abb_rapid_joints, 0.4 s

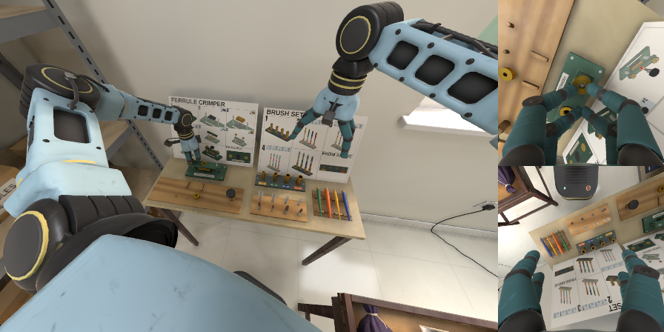R joints 109 1 -92 64 108 -97 -26, 486 43 369, 0 0 -100, 0 100 0, 112, tips 19 -66 131, 19 66 131, -19 66 131, -19 -66 131. L joints -58 114 16 83 113 -50 -133, 424 509 89, -1 1 -100, 69 73 0, 10, tips 21 15 128, 19 -12 128, -19 -3 129, -19 6 129. Torso joints 767. Base. Camera 116 37 661, 54 32 -78, 51 -86 0
T_ROB_R: MoveAbsJ [109.0,1.2,-91.7,64.5,107.8,-97.0,-25.9], vmax, fine, tool0;
T_ROB_R: g_MoveTo 111.7;
T_ROB_R: Set_thumb [18.6,-65.9,131.2];
T_ROB_R: Set_index [18.6,65.7,131.2];
T_ROB_R: Set_middle [-18.6,65.7,131.2];
T_ROB_R: Set_ring [-18.6,-65.7,131.2];
T_ROB_L: MoveAbsJ [-57.7,114.4,15.9,83.0,112.6,-50.0,-132.9], vmax, fine, tool0;
T_ROB_L: g_MoveTo 10.4;
T_ROB_L: Set_thumb [20.8,14.6,128.4];
T_ROB_L: Set_index [18.6,-12.0,128.3];
T_ROB_L: Set_middle [-18.6,-3.3,129.1];
T_ROB_L: Set_ring [-18.6,6.2,129.4];
Set_torso [767.2];
Set_base [0.0,0.0,0.0];

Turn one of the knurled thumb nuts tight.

T_ROB_R: MoveAbsJ [109.3,1.9,-91.5,65.7,107.9,-97.0,-25.3], vmax, fine, tool0;
T_ROB_L: MoveAbsJ [-43.6,109.4,8.2,91.0,106.3,-53.6,-118.3], vmax, fine, tool0;
T_ROB_L: g_MoveTo 21.7;
T_ROB_L: Set_thumb [19.8,22.4,130.8];
T_ROB_L: Set_index [18.6,-22.2,130.8];
T_ROB_L: Set_middle [-18.6,-21.6,131.2];
T_ROB_L: Set_ring [-18.6,22.3,131.4];
Set_base [0.2,0.2,0.0];
